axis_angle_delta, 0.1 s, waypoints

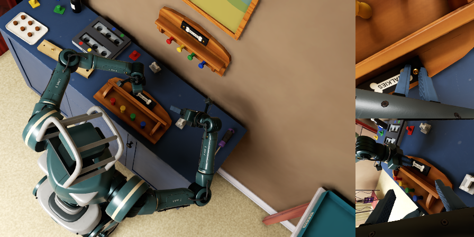R 511 -121 218, 9 78 -62, 59 -54 -59, 75. L 524 141 37, 0 0 -100, 64 77 0, 16. Base. Camera -149 -333 1671, 39 12 -91, 61 -78 16

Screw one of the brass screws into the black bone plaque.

right position: 0.0 0.1 0.0; rotation: -0.83 0.00 0.56 0.2
left position: 0.1 0.1 -0.1; rotation: 0.00 0.00 1.00 35.5; gripper: 1.6
base: 0.0 0.1 0.0
